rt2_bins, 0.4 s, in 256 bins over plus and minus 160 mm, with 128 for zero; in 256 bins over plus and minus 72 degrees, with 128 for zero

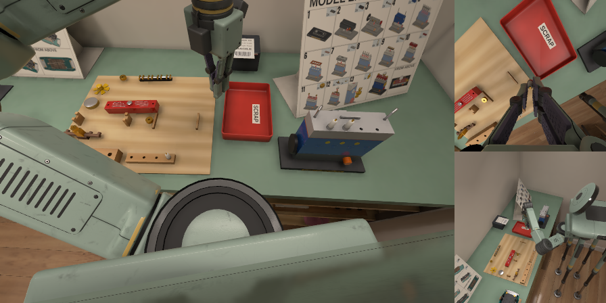R 549 -35 164, 0 0 -100, -72 -69 0, 8. Base. Head -8 61. Camera 221 -9 449, 48 -7 -88, -15 -99 0

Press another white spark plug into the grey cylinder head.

0 122 56 154 128 129 99 255 128 128 128 128 128
